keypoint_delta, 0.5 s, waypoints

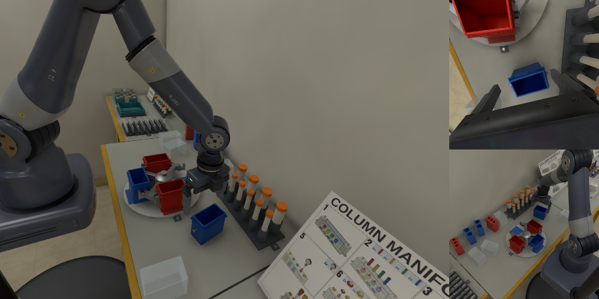R 8 451 466, -1 100 1, 75 0 66, 109. Base. Camera 1363, 7 50 86, 99 -15 0

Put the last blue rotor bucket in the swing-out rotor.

R519511486506500495498500504 B500500500
